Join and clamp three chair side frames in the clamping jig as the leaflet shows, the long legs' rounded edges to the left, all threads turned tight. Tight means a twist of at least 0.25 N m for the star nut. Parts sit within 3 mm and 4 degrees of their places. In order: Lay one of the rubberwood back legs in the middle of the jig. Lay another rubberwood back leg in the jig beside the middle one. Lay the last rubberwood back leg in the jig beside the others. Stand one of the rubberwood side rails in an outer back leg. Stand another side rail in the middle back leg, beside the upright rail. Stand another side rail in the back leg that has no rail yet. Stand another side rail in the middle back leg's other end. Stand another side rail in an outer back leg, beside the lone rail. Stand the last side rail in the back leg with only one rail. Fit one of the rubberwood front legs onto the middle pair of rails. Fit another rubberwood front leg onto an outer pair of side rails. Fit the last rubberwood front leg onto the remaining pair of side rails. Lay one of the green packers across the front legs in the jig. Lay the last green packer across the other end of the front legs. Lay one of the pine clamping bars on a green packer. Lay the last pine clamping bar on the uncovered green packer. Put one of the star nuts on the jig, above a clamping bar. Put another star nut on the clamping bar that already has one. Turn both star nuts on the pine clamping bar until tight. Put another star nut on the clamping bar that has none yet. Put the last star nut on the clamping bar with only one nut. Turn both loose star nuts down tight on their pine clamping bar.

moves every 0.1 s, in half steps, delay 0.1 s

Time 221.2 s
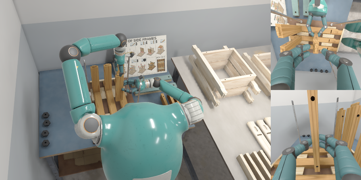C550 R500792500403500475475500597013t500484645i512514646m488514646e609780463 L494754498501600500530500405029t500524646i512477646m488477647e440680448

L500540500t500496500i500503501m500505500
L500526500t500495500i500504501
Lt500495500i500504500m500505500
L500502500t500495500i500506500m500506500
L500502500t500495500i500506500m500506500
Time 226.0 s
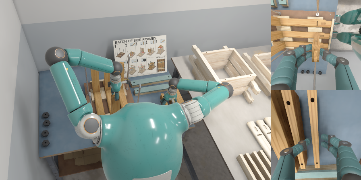C550 R579828493500600500403500475026t500478646i512521647m488521646e641743461 L490769462500600502524502403013t500515645i512485646m488485646e428675438

Rt500505500i500495500m500495500
R500502500t500505500i500495500m500495500
Rt500501500i500495500m500495500 L500500500
Rt500505498i500497499m500497499
Rt500515493i500491496m500491496
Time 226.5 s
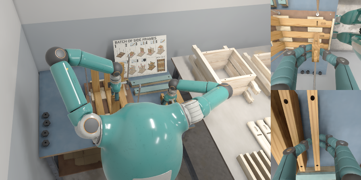C550 R580830493500600500403500475016t500482646i512515647m488515647e641744460 L490770462500600502524502403013t500515645i512485646m488485646e428675439

Rt500523489i500485493m500485493
Rt500524488i500483492m500483492 L500500500
L500504500
Rm500483493 L500508500
L500508500
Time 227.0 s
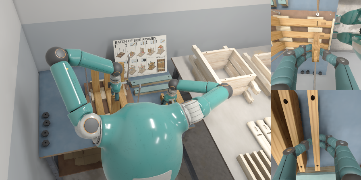C550 R580830493500600500403500475013t500484645i512514646m488515646e641744460 L490770463500600502524502403013t500515645i512485646m488485646e428676439

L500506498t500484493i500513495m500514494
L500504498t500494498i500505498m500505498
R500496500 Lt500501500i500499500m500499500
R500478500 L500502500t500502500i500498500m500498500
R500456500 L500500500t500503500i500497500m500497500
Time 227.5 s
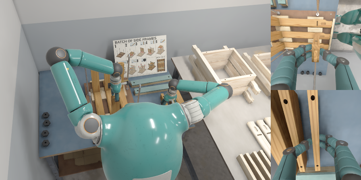C550 R580830493500600500403500475013t500484645i512514646m488515646e641744460 L490771462501600502524502403015t500516645i512484646m488484646e428676439

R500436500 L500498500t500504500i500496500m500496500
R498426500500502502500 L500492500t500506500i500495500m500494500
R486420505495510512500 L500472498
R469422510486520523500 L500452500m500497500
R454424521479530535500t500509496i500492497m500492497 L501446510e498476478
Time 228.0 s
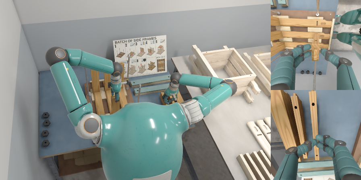C550 R578813493497600499402497479000t500499639i512505642m488505642e644735460 L490769462500600502524502403027t500523645i512478646m488478647e428675438

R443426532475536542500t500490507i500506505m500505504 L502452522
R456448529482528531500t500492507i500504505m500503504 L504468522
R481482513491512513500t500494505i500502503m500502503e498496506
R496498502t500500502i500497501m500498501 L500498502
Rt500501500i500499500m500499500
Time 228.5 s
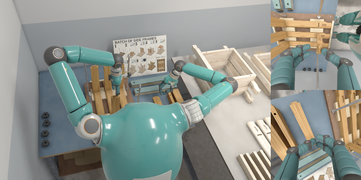C550 R567798499470595488405470504000t500492645i512509647m488508646e643731461 L491759466501600502524501403029t500524645i512477646m488477647e428672435

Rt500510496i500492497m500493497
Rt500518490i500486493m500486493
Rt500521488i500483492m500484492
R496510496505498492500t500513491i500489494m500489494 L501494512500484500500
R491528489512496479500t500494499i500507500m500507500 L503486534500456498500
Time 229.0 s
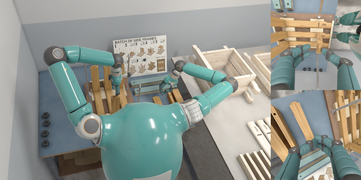C550 R567798499469594488405470504000t500498643i512503645m488503645e644731461 L491759466501600502524502403029t500524645i512477646m488477647e428672435

R491546481516492467500t500477503i500522502m500522502 L506480553500428498500
R498560476519486461500t500464503i500529502m500528502 L505476563498410498500e537484509
R508566475516474467500i500523502m500524502 L507472567498400498500e544480507
R518568475509462481500i500518500m500518500 L507472569500398498500e545484509
R520566479503464492500t500494500m500510500 L507474567500398500500e545488511
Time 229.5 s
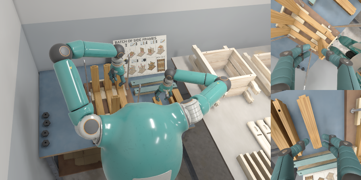C550 R567811494496600499401496489042t500468646i512527647m488527647e637738467 L492753480501600501579500439029t500524645i512477646m488477647e435669437

R511558489500480498500 L507474565500402500500e547492514
R504540498 L506478559500414500500e541496513
R500516502500498500500 L504480548502432500500e539494509
L504490530500456500500
L503492514
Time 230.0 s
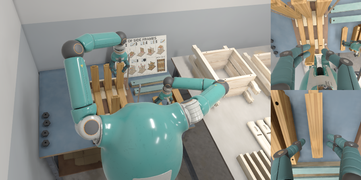C550 R570824491500600500404500472057t500462645i512537646m488536646e637743466 L494747497500600501598499522029t500524645i512477646m488477647e448667441

hold
hold
hold
R500520498
R498540498
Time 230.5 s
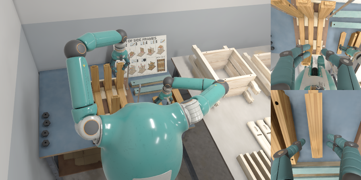C550 R570823491500600500404500472057t500462645i512537646m488536646e637743466 L494746498501600500597499526029t500524645i512477646m488477647e448667441

R498546498
R500544500
R500540500
R500536498t500504500i500496500m500496500
R500524500t500505500i500495500m500495500
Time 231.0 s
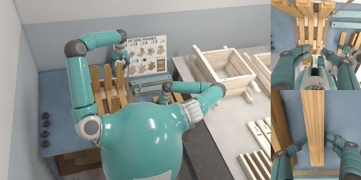C550 R569834491500600500404500472057t500462645i512537646m488536646e635750465 L494746498501600501597499525029t500524645i512477646m488477647e448667441

Rt500505500i500495500m500495500
R500502500t500505500i500495500m500495500
R500502500t500500499i500495500m500495500
Rt500499500i500495500m500499500
R500504500t500506499i500497499m500497499
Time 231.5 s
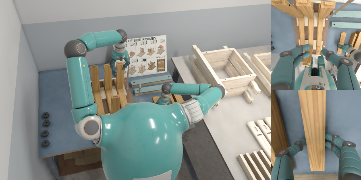C550 R569838491500600500404500472048t500466645i512530647m488531647e634752465 L494746498501600501597499525029t500524645i512477646m488477647e448667441

Rt500516497i500492498m500491498 L500500500
Rt500525493i500485496m500484496
R500500500t500526492i500483496m500482496
Ri500482495m500481495
R500496500i500481495
R500480500
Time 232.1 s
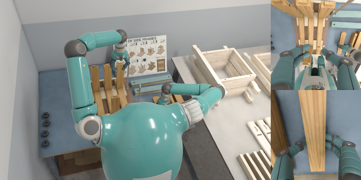C550 R570838491500600500404500472044t500469645i512530646m488530646e634752465 L494746498501600501597499525029t500524645i512477646m488477647e448667441

R500458500
R500438500
R498428502500502500500
R489428511493516510500
R478430520485530519500
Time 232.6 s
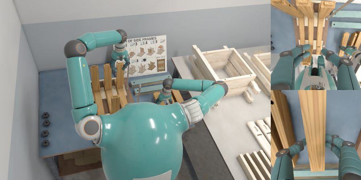C550 R569824491499600500403499474044t500469645i512530646m488530646e636745465 L494746498501600501597499525029t500524645i512477646m488477647e448667441

R472432530476542526500
R465432536470548530500
R461434539466550530500
R455436543464548527500
R448440546462544527500
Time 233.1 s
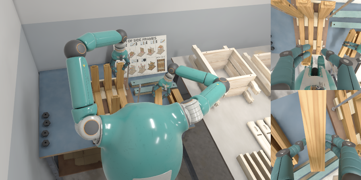C550 R560806500471594481405474519044t500469645i512530646m488530646e637740467 L494746498501600501597499525029t500524645i512477646m488477647e448667441

R442442550460542531500
R438446556459540533500
R436448557463536535500e458522527
R434454551467532536500
R437462539471530534500
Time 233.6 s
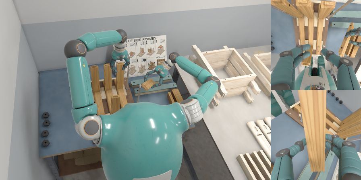C550 R541790515433567468433464565044t500469645i512530646m488530646e625746475 L494746498500600501597499525029t500524645i512477646m488477647e448667441

R438474521471530534500
R436486503469528534500
R427500483463526533500
R418508466457526535500
R413516453455522533500e478574470
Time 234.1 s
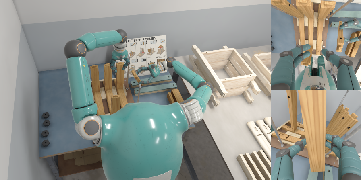C550 R521786514409532473463473589044t500469645i512530646m488530646e619761472 L494746498501600501597499525029t500524645i512477646m488477647e448667441

R412522447458516531500e468574472
R414522445462510527500
R422522448468504522500
R435516457477502516500
R452514466483502511500
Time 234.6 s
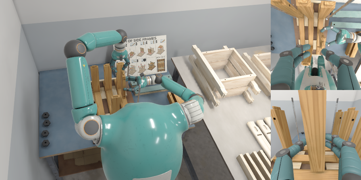C550 R500791502403504475475495597044t500469645i512530646m488530646e611776466 L494746498501600501597499525029t500524645i512477646m488477647e448667441

R475508482
R492502493
R500500500
hold
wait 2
E505492
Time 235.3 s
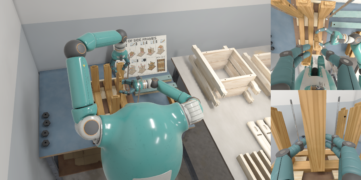C550 R495792499403500476476500597044t500469645i512530646m488530646e607781463 L494746498501600501597499525029t500524645i512477646m488477647e448667441

E518472
E532448
E539437
E533447
hold
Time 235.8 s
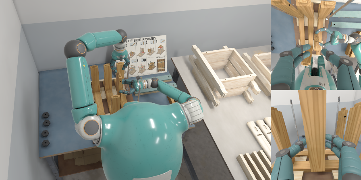C550 R496792499403500475475500597044t500469645i512530646m488530646e607781463 L494746498501600501597499525029t500524645i512477646m488477647e448667441

hold
hold
hold
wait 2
L500504500
L502522500502498500500
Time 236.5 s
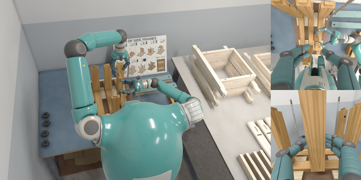C550 R496792499403500475475500597044t500469645i512530646m488530646e607781463 L494746498501600501597499525029t500524645i512477646m488477647e448667441

L504544501501496502500
L504552499
L502548500
L500544500
L500540500t500497500i500503500m500504500
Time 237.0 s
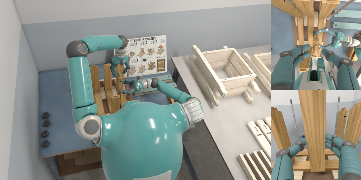C550 R496792499403500475475500597044t500469645i512530646m488530646e607781463 L494756498499600501596500527029t500524645i512477646m488477647e449670444

L500526500t500496500i500504500m500505500
L500510500i500504500m500505500
Lt500496500i500504500m500505500
L498502500t500496500i500504500m500505500
L500502500i500504500m500505500
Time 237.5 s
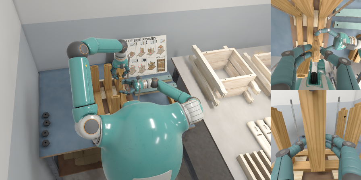C550 R496792499403500475475500597044t500469645i512530646m488530646e607781463 L494762498499600501596500527021t500520645i512481646m488482647e449673446

Lt500496501i500504501m500501500
Lt500501500i500504500
Lt500496499i500503499m500505499
Rt500518495i500486497m500485497 Lt500487494i500509495m500512495
Rt500506499i500495499m500495499 Lt500478490i500515493m500518493
R502500500t500499500i500501500m500501500 Lt500477489i500516493m500518492
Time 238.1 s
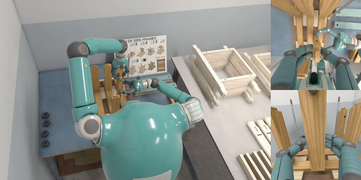C550 R496792499403500475475500597044t500469645i512530646m488530646e607781463 L494762498499600501596500527014t500517645i512486646m488486646e449673446

Rt500498500i500502500m500502500
R508500502t500497500i500503500m500503500 Li500516493
R529500507t500496500i500504500m500504500
R552502513500498498500t500492500i500508500m500508500e524500487 Lm500518492
R558502515508498492500t500494500m500506500
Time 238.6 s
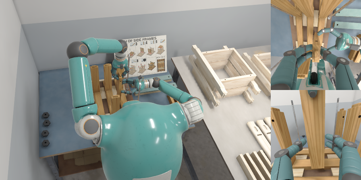C550 R500792500403500475475500597053t500464645i512534646m488534646e609780463 L494762498500600501596500527013t500516645i512486646m488486646e449673446

R554502516519496482500t500505500i500495500m500495500
R547500516535490470500t500512500i500488500m500488500
R548502514546486458500t500512500m500488500 L497498497500502500500
R555502512549480455500t500512500i500488500m500488500 L488496491500512500500e492490490
R562504509549476455500t500506499i500496499m500496499 L480492481500524500500
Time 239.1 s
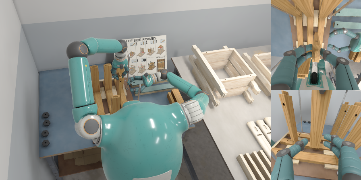C550 R514793504409532472465480592040t500471646i512528647m488528647e619770467 L494762498500600501597500525013t500516645i512486646m488486646e449673446

R572504508549472455500t500502500i500498500m500498500 L469486469502538500500
R581508504547468454500t500504499i500497499m500497499e529418522 L459488459503552503500
R590510502544464456500t500511497i500491498m500491498 L459488459501560502500
R597514500542462457500t500501500i500499500m500499500 L464494462501562504500
R600516497540460463500t500506498i500495499m500495499 L467500461499564504500
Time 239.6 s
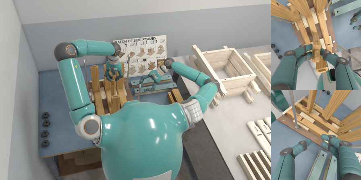C550 R540797505445579474427468560020t500482644i512519645m488519645e629745472 L484760488499600504597502477013t500516645i512486646m488486646e435670438

R599518492537460466500t500495502i500502502m500502502 L464502454499564504500e452498469
R600522488534458472500 L457506444497562503500
R599522484531458475500 L450508436498562501500
R600524480529458476500i500501500m500501500 L452512430496562501500
R597524477529456476500 L460512430496560501500
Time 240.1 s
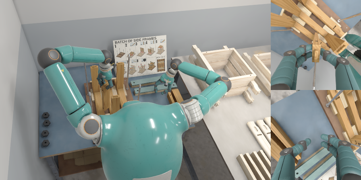C550 R565802503473595486405476521026t500478645i512521647m488521647e638737466 L473761474499600504572503430013t500516645i512486646m488486646e423671431

R595524477525456475500 L477514436496558501500e463510468
R590524478521460474500 L489516446496554501500e474510479
R575526482516466479500 L497512462496542501500e483506487
R555530487510474484500 L502508476498528501500e493504496
R533536494505486489500 L504504484500516500500e499500498
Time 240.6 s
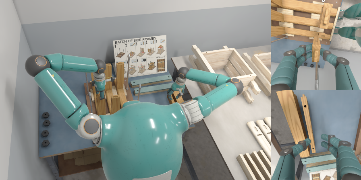C550 R589809497496600499402495482027t500477645i512521647m488521647e648728455 L469765459500600501532501405013t500516645i512486646m488486646e413674423

R513540497501494494500 L502504490498510500500
R502526499
R500508500 L500498500500502500500
hold
hold
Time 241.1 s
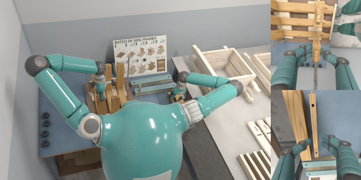C550 R592815497499600501403500478027t500477645i512521647m488521647e648730454 L469766458500600501525501403013t500516645i512486646m488486646e412674422

R500518500 L500506498498498500500
R500536500499500498500 L501514496
R502544500 L502514499498500500500
R501540502 L502508500
R500538500 L500506500
